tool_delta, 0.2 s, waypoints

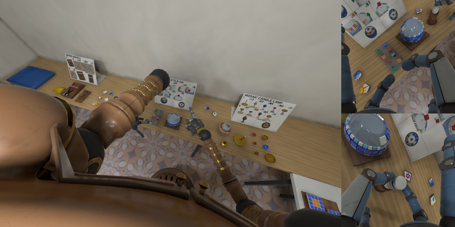R 186 909 490, -15 67 73, 98 0 20, 26, tips 0 -22 178, 130 0 170, 0 23 179, -131 0 170. L -212 829 468, 56 67 49, 82 -37 -43, 29, tips 0 25 163, 144 0 159, 0 -24 163, -144 0 160. Base. Head 18 57. Camera 1040, 0 84 54, 100 0 0

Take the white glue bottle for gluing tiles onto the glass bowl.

R526499478500500500485t500510495i500500500m500486493r507500504 L500500500500500500501t500500500i502500498m500500500r497500497 B500500500 E499500
